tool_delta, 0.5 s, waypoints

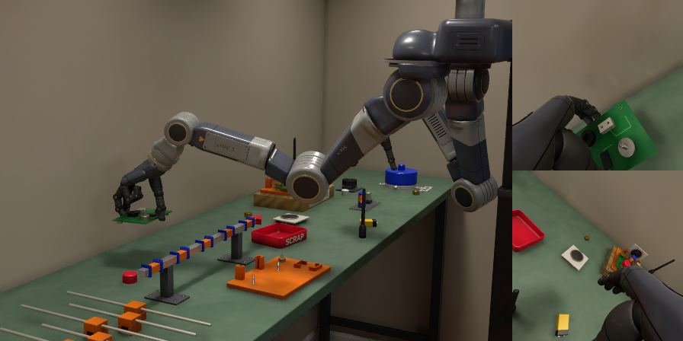R 324 354 1939, 0 100 0, -88 0 47, 96, tips 15 -12 123, 21 106 124, 4 106 125, -13 107 122, -28 104 102. L -263 416 1622, 0 100 0, 94 0 -35, 80, tips 15 3 125, 24 -93 126, 6 -93 125, -10 -43 56, -22 -42 51. Base. Camera 533, 0 19 98, 100 -1 0

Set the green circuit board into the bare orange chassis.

R500500500500500500500 L480683483500501513485t501471501i499515501m500516499r500500500l500500500 B500500500
